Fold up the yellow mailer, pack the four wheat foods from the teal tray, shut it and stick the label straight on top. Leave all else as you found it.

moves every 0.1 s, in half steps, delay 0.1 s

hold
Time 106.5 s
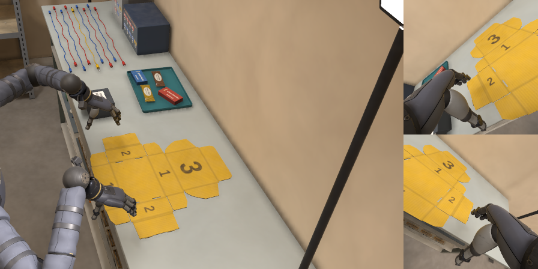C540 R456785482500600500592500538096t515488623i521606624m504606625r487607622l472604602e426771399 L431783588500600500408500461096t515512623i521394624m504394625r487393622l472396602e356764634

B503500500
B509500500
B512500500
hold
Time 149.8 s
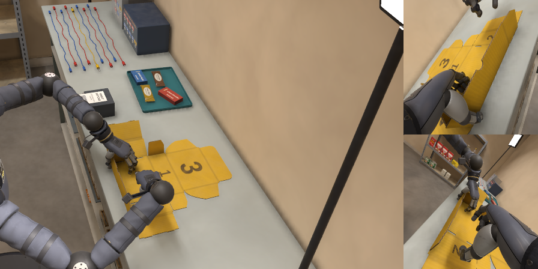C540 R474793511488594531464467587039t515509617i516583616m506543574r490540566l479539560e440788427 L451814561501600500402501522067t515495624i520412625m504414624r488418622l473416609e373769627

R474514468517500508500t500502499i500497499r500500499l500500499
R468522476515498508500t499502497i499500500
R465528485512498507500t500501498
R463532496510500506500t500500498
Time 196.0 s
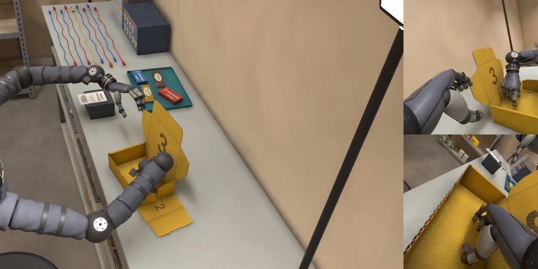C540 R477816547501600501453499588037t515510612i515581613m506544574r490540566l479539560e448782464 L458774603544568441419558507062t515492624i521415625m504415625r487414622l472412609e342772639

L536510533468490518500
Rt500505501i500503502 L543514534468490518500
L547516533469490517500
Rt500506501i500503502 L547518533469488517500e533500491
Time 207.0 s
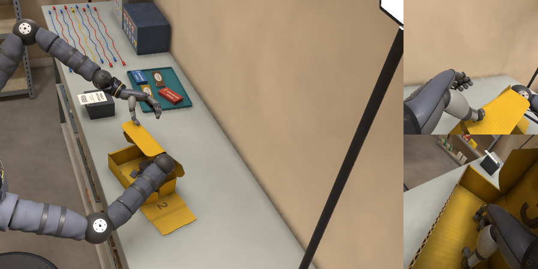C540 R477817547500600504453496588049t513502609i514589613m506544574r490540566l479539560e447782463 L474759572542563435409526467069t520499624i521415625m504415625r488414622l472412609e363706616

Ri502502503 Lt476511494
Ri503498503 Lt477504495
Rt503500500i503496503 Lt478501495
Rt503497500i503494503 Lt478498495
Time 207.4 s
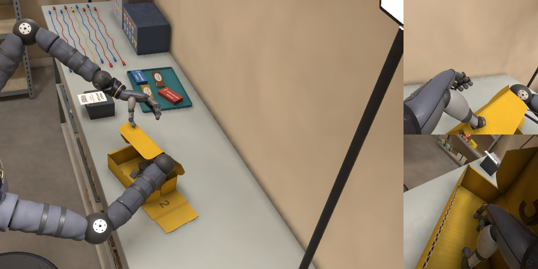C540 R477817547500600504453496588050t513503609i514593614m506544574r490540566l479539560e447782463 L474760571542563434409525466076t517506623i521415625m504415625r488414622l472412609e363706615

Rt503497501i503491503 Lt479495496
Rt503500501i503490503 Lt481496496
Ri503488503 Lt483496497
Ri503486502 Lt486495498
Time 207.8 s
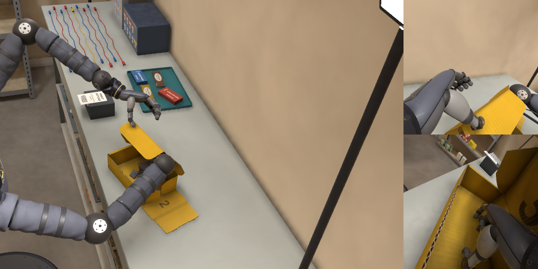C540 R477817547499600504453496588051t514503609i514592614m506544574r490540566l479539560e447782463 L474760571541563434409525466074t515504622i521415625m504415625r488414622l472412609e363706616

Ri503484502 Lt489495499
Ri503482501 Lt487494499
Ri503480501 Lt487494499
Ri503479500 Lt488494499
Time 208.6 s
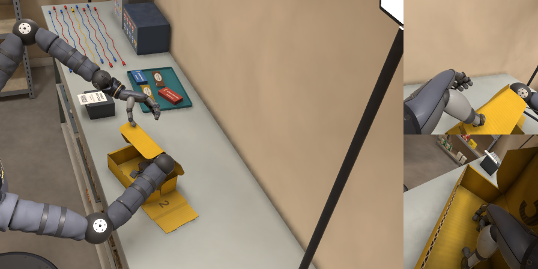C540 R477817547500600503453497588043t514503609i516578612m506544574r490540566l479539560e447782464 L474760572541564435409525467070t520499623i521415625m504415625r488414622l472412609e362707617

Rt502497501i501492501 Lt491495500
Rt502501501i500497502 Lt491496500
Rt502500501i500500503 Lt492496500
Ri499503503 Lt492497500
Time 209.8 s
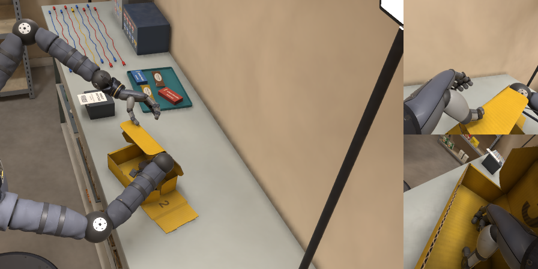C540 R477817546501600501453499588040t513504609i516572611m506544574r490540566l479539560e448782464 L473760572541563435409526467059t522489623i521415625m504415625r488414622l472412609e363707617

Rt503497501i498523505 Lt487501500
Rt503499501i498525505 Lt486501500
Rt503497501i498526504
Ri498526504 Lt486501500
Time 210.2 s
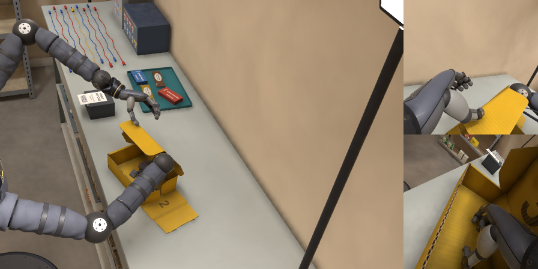C540 R477817546501600502453499588040t514505609i516575611m506544574r490540566l479539560e448782463 L473760572541563435409526467060t521490624i521415625m504415625r488414622l472412609e363707617

Ri498526503
Rt502499501i498524503 Lt485501499
Rt502496501 L523512514
Rt502499501 L530500527
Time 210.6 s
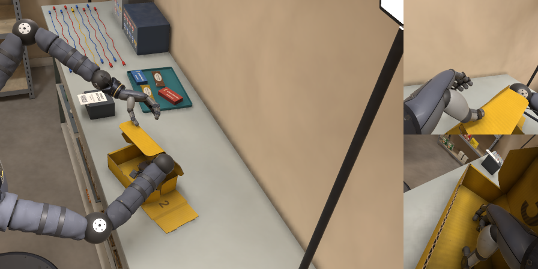C540 R477817546500600503453498588044t514504609i516583612m506544574r490540566l479539560e447782463 L474759572541564435409526468062t519492625i521415625m504415625r488414622l472412609e363708618

Rt502497501 L538486547t485500499e496614574
Rt502498501 L542474567
Rt502496501i498516503 L531468579t493501499
Ri497514503 L513474584t502501500
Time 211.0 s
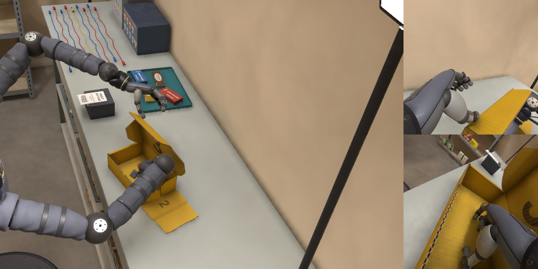C540 R477817547500600503452497588048t515504609i515589612m506544574r490540566l479539560e447782463 L480753582541564435409526468062t505491624i521415625m504415625r488414622l472412609e362729630

Rt501499501i498509503 L497486590t508500501
Rt500497501i499503503 L484498596t509500501
Rt500500501i500498503 L483508580
Rt500497501i501494503 L492514544
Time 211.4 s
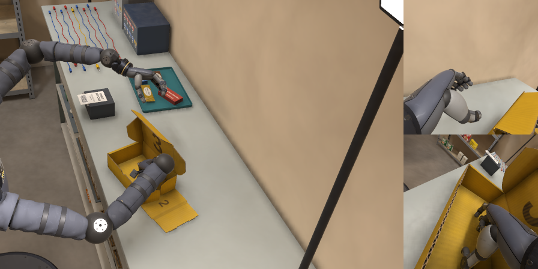C540 R477817547500600503453497588053t515502609i513596613m506544574r490540566l479539560e447782463 L476751601542564436409526467062t514492625i521415625m504415625r488414622l472412609e356739635

Rt500501501i502492504 L517504516
Ri502489504 L552480514e542490480
Rt499502501i502487503 L573472502
Ri502485502 L574482469
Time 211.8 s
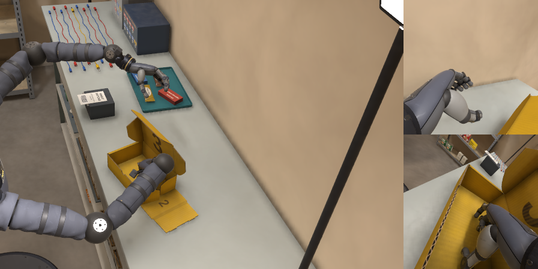C540 R477817547500600504453496588053t515502609i513595614m506544574r490540566l479539560e447782463 L484748603542564435409526468062t514492625i521415625m504415625r488414622l472412609e364738632

Ri503482501 L562496439
Ri503480501 L541502430
Ri503479501 L513504436
Ri504477500 L481506447
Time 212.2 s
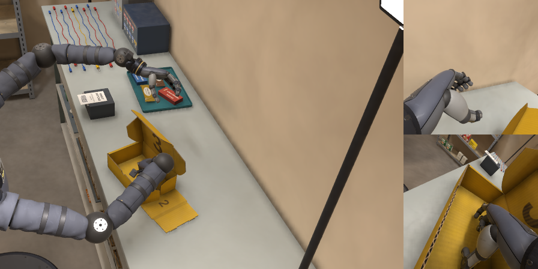C540 R477817548500600504453497588051t514502609i513593613m506544574r490540566l479539560e447782464 L491747589541564435409526468062t514492625i521415625m504415625r488414622l472412609e371734626

Ri504476500 L458508456e459454510
Ri504476499 L451510458
L453514457
L458526460
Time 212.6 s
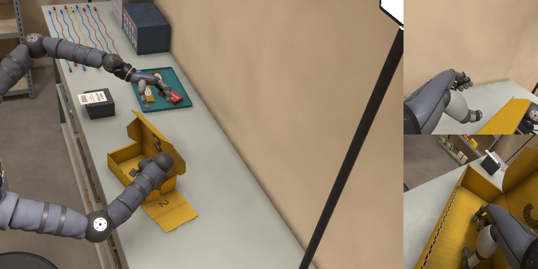C540 R477817548500600503453498588042t514503609i516576612m506544574r490540566l479539560e447782464 L481747581542564436409527467062t514492625i521415625m504415625r488414622l472412609e365727628

Rt500497501i501494501 L465536466
Rt500500501i500498502 L478546475e487470491
Rt500497501i500501503 L487550483e496498501
Rt501500501i500504504 L495554489e501526512
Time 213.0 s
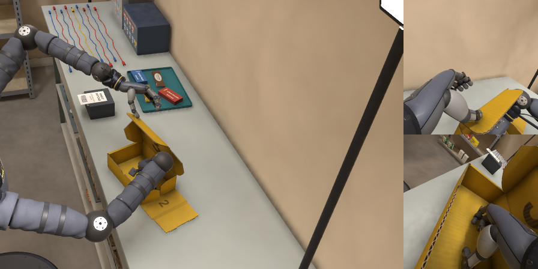C540 R477817548501600501453499588039t513503609i517571611m506544574r490540566l479539560e447782464 L473755574542564436409527468061t515491625i521415625m504415625r488414622l472412609e359718627

Rt501497501i500506504 L503552497e505540517
Rt501500501i500508505 L508540500e504536515
Rt501497501i499511505 Lt493507499e507524509
Rt501500501i499513505 Lt490510500
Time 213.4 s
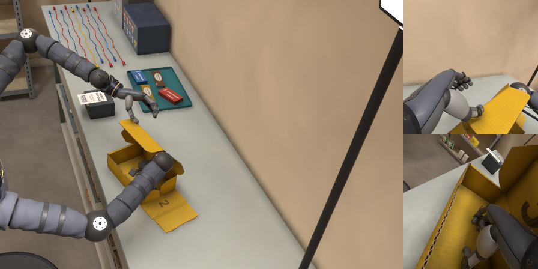C540 R477817547501600501453499588039t513504609i517572611m506544574r490540566l479539560e447782464 L472760574542563435409526467054t523484624i521415625m504415625r488414622l472412609e359723629

Rt501497501i498515505 Lt488512500
Rt501499501i498516505 Lt486514500
Rt502496501i498518505 Lt485515499
Ri498519505 Lt484515499
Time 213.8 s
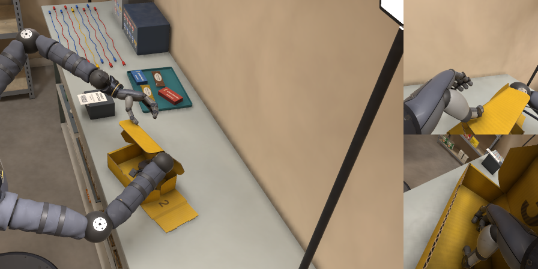C540 R477817547501600502453499588038t513506609i516574611m506544574r490540566l479539560e447782464 L472760573542563435409526467056t521486624i521415625m504415625r488414622l472412609e359722629

Ri498521505 Lt483516498
Ri498522505 Lt482516498
Ri498522505 L512514507t482516498
Ri499522504 L515498515t482515497e500488494
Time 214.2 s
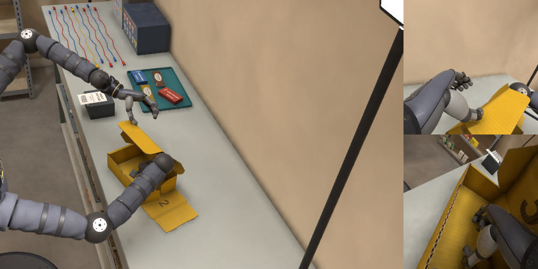C540 R477817546500600502453498588040t513506609i516577612m506544574r490540566l479539560e447782463 L472760572542563435409526467059t519489624i521415625m504415625r488414622l472412609e359722629

R502540501t502497501i499522504 L518478526t482515497e495486495
R501540502t502495501i498523503 L521460538e494516510
L515454546502500501500t491507498
Rt502495501 L489460555505498503500t499501499
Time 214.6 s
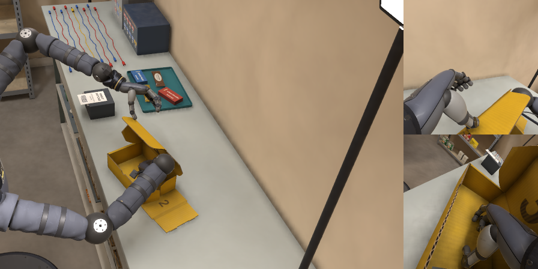C540 R477817546500600502453498588043t514505609i516581612m506544574r490540566l479539560e448782463 L474752578541565436409526468073t501503622i521415625m504415625r488414622l472412609e358724630

Rt501498501 L463468558509494504500t507495501
Rt501496501 L443476562512492505500t512490502
R500540500t501498501i497519503 L434484560514494506500t511494502i500503500m500503500r500503500l500503500e424494519
Rt501496501i497518503 L432498546519498509500t507494501
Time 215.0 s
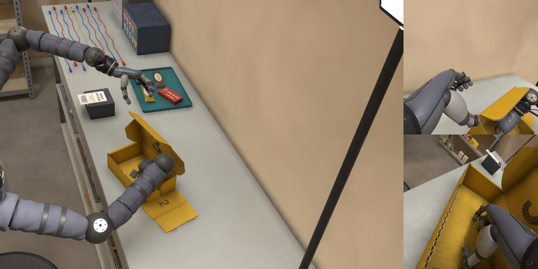C540 R477817546500600502453498588044t514505609i516583612m506544574r490540566l479539560e447782463 L462746591542571444410526465065t512495624i521415625m504415625r488415622l473413609e344723634

L436510524522504510500t503494501
Ri498514503 L446526499527510513500t502498500
Rt501500501i499508503 L453538480529516515500t501494500i500503500m500502499
Ri500503503 L456544471532520516500t501500500i499500500m500501500
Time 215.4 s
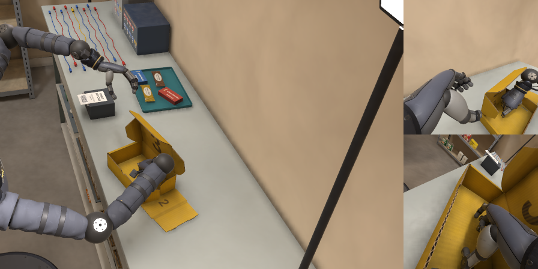C540 R477817547500600503453497588052t514503609i513595613m506544574r490540566l479539560e447782463 L449749592535582455407525474059t515492624i521418625m504418625r488417622l473415609e336724636

Ri501497504 L455544467532520516500t500498500i500499500m500499500e488488495
Rt501497501i501493504 L453544467531518514500m500499500e490484493
R503538495t501494504i502495508 L455546467531518514500e494484493
R503532495t501496505i503493509 L465546464529520515500e508482492
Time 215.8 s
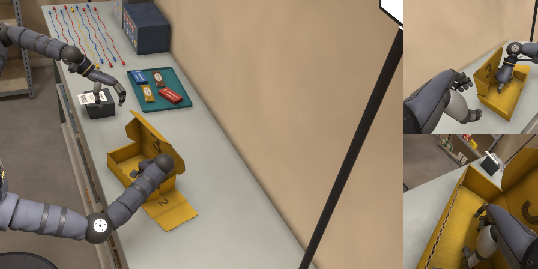C540 R477817547500600504453496588052t514503609i513596614m506544574r490540566l479539560e447782463 L438758586521594472402519492057t515489624i521418625m504418625r488417622l472415609e333722635

R504524493t501496504i503492508 L478548458527518515500
R502520491i504491506 L498556449523510514500
R497512490489502499500t500508498i503487496 L518562439518504512500
R489496482491506498500t500515498i503487501r500500499l500500499 L535566434513500511500
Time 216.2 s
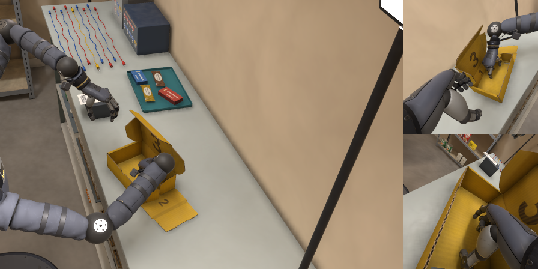C540 R477815547499600503453496588053t515501614i513593620m506544574r490540566l479539560e448782462 L434771575508599490401509505057t515489624i521418625m504418625r488417622l472415609e342715630

R482480474493510496500t500519498i502482500m500500497r500500497l500500498 L545564431512500511500e605466445
R478466473495510497500t501517498i502485498l501500497 L547564431511498509500e607472438
R475470472498508499500t501509499i501491497m500500497r500500497 L542566436510498507500
R474484474t500493501i499507494m500500503r500500502l500500502 L533572455507500504500
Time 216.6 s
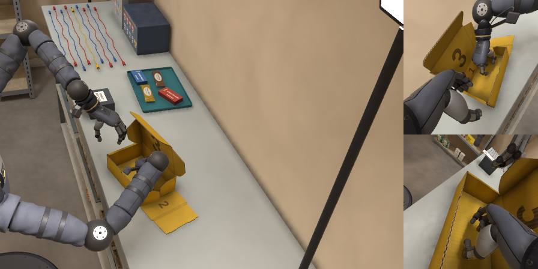C540 R472810541500600500460500591021t516522611i517572618m506544571r490540563l479539557e448782454 L443785561501600499400501505057t515489624i521418625m504418625r488417622l472415609e365710618

R478496479t500493501i499510501m500500503r500500502l500500502 L524576475503500503500
Rt499498500i499504502m500500499r500500499l500501500 L518574491e546532487
Rt500496500i500502497m500500501r500500501l500500501 L513564496e533530493
Rt500496500l500500501 L511548503499500498500e522528498
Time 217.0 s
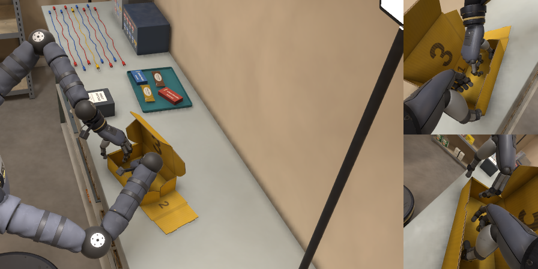C540 R469809538500600500460500592031t515516612i515580617m506544572r490540564l479539558e447783450 L447800557499600500400499505057t515489624i521418625m504418625r488417622l472415609e376716614

L508534506e513522503
L505516505
L501506502
hold
